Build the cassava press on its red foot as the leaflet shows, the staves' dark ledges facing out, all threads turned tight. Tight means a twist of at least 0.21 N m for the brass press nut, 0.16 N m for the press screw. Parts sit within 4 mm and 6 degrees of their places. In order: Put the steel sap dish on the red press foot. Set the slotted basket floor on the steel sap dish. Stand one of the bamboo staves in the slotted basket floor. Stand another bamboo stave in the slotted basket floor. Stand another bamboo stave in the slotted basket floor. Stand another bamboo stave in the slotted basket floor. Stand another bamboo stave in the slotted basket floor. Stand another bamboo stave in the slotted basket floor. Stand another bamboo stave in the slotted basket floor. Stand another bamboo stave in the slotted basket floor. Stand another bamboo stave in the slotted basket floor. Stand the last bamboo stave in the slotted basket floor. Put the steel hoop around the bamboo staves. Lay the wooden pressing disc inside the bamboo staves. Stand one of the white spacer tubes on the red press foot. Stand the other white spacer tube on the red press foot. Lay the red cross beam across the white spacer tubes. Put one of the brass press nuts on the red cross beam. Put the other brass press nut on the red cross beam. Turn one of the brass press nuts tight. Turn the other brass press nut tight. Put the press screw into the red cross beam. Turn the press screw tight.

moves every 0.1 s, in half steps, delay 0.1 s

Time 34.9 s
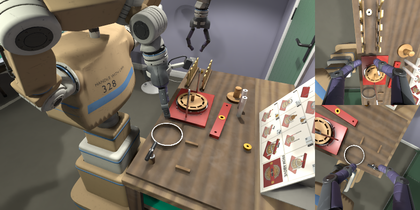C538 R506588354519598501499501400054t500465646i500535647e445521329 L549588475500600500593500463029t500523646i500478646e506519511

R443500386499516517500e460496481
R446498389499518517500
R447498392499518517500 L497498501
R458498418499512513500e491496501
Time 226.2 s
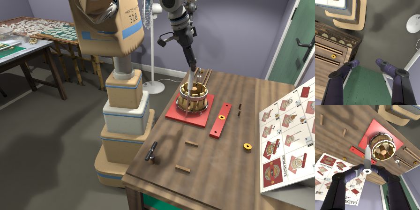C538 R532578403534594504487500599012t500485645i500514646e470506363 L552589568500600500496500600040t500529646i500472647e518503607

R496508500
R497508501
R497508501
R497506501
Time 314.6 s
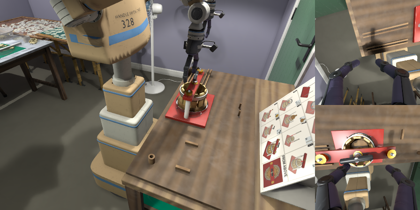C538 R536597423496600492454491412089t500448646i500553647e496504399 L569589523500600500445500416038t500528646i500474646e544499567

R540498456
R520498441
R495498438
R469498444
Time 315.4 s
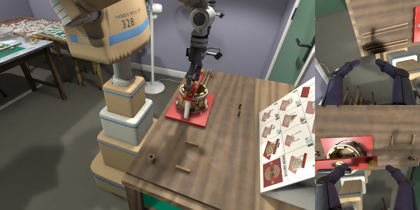C538 R534598407497600493453492412092t500445646i500553647e493504388 L569589522500600500445500416038t500528646i500474646e544499567

R462498549
R486498559t500501500
R512500559
R534500549
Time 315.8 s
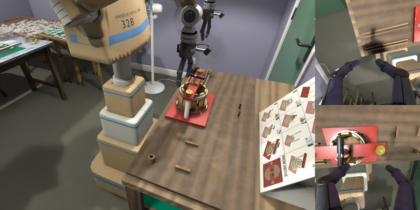C538 R528598418497600492454491412087t500449646i500553647e493503390 L569589522500600500445500416038t500528646i500474646e544499567

R539498531t500497500
R530498512t500497500
R519498512503500497500t500496500
R514500529506500496500
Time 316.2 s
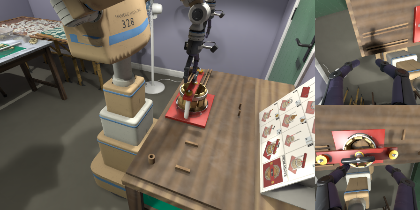C538 R536598424496600493454492412089t500448646i500553647e497505400 L569589523500600500445500416038t500528646i500474646e544499567

R517502527509500495500
R525504502511500494500
R521502485509500495500t500501500
hold
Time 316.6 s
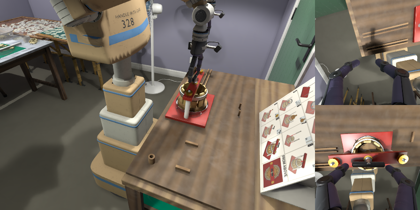C538 R541599427499600499454499411092t500445646i500553647e498507401 L569589523500600500445500416038t500528646i500474646e544499567

hold
R496498500501500498500
Rt500512500i500489500
R496498498
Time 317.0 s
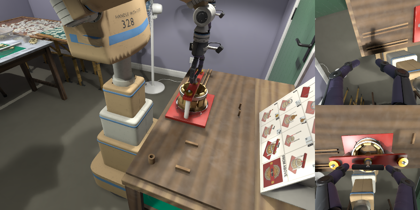C538 R542599427500600500454500411090t500447646i500553647e498507399 L569589523500600500445500416038t500528646i500474646e544499567

Ri500489500
Rt500501500
Rt500509499i500480498
Rt500519498i500467495
Rt500520498
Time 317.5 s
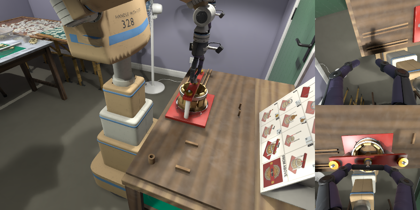C538 R542599426500600500454501411076t500454646i500547647e498507399 L569589522500600500445500416038t500528646i500474646e544499567

Rt500525496i500464492
Ri500464492
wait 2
R498498499500532500500
R498498499500568500500
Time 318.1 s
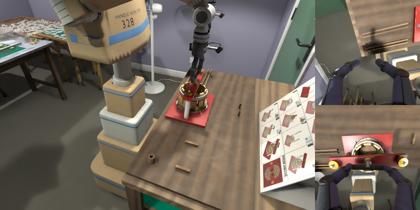C538 R542599426500600500451501413074t500455646i500545647e498508399 L569589523500600500445500416038t500528646i500474646e544499567

R498498499500594500500
R496498498500606500500
R496498500500612500500e503510499
R497498501500614500500
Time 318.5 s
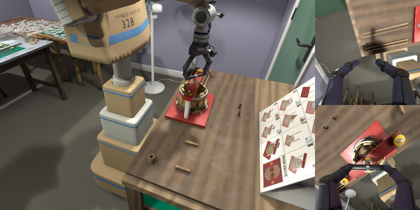C538 R542599426501600500406501467074t500456646i500546647e499511397 L569589522500600500445500416038t500528646i500474646e544499567

R497498501500612500500e502504505
R497498501502612501500e501498507
R497498501502612501500e502502505
R497498501502610501500e502504505
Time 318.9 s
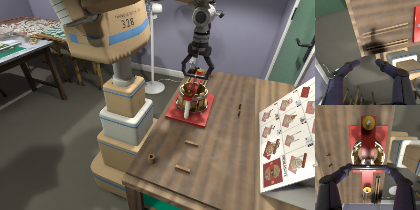C538 R542599426500600500413500549074t500456646i500546647e499512397 L569589522500600500445500416038t500528646i500474646e544499567

R497498501502612501500e502502505
R499498502500608500500e502504505
R499498502500604500500e502504505
R499496502502596501500e500500504
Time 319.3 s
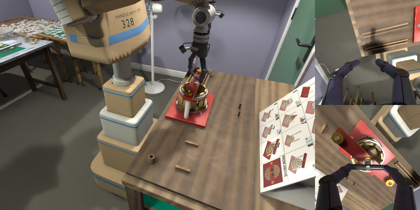C538 R542599426500600499478501598074t500455646i500545647e499512397 L569589522500600500445500416038t500528646i500474646e544499567

R499496502503580499500
R500498500501560498500e502504501
R500496500502540501500
R500496500502526501500
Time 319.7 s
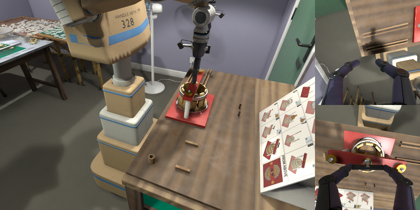C538 R542599426500600500532500595074t500455646i500545647e499512398 L569589522500600500445500416038t500528646i500474646e544499567

R500498500501512498500
hold
hold
hold
hold
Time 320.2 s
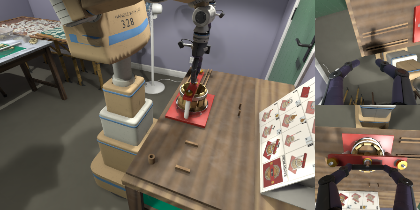C538 R542600426500600500539500592074t500455646i500545647e499512398 L569589522500600500445500416038t500528646i500474646e544499567

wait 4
R496498498500500500500
hold
hold
hold
R496498498500500500500
hold
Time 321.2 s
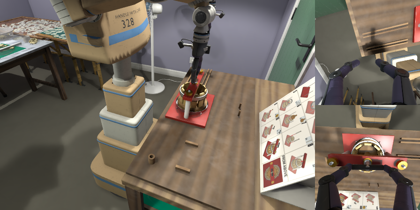C538 R542600426500600499538501592074t500455646i500545647e499512398 L569589523500600500445500416038t500528646i500474646e544499567

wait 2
Rt500517498i500474496
Rt500505500i500492500
Rt500499500i500501500
Rt500497500i500503500
Rt500495500i500505500
Rt500492500i500508500
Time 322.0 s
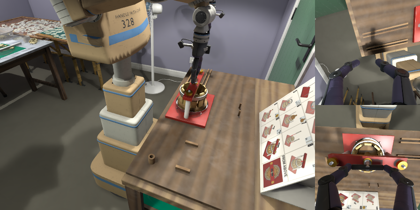C538 R542600426499600499538501592078t500453646i500547647e499512398 L569589523500600500445500416038t500528646i500474646e544499567

Rt500494500i500506500
Rt500497500i500503500
hold
hold
R496494498
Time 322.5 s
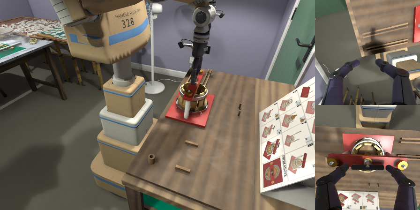C538 R542600426499600499538501592091t500446646i500554647e499512398 L569589523500600500445500416038t500528646i500474646e544499567

R498480499503502499500e496486500
R498462499e490470503
R492434492e483452504
R486414481e471434497
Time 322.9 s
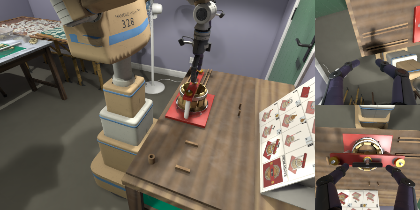C538 R542597426500600500539500592091t500446646i500554647e498509398 L569589522500600500445500416038t500528646i500474646e544499567

R469418459500500500500e461436473
R455436436
R447458420
R443478414
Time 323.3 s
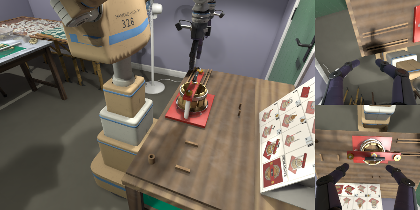C538 R536579418501600500539499592091t500446646i500554647e489495390 L569589523500600500445500416038t500528646i500474646e544499567

R440492410
R443502418
R457512441
R473518465
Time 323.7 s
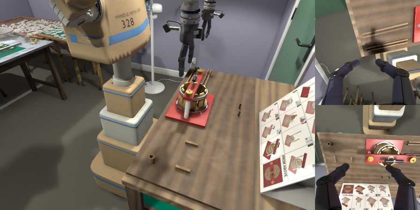C538 R525577399501600501539499592091t500446646i500554647e478494373 L569589522500600500445500416038t500528646i500474646e544499567

R489512485e498502495
hold
R497498501
hold
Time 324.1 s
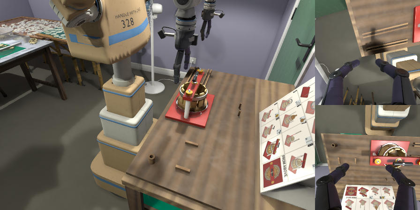C538 R522580395500600500539500592091t500446646i500554647e475494369 L569589522500600500445500416038t500528646i500474646e544499567

R496498500
hold
hold
hold
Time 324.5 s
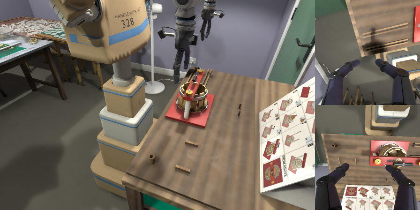C538 R522580395500600500539500592091t500446646i500554647e475494369 L569589522500600500445500416038t500528646i500474646e544499567

hold
hold
hold
hold
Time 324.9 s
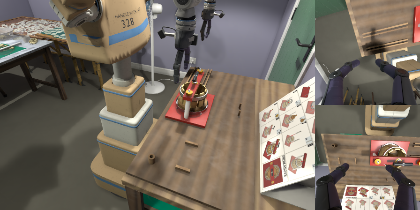C538 R522580395500600500539500592091t500446646i500554647e475494369 L569589522500600500445500416038t500528646i500474646e544499567

done
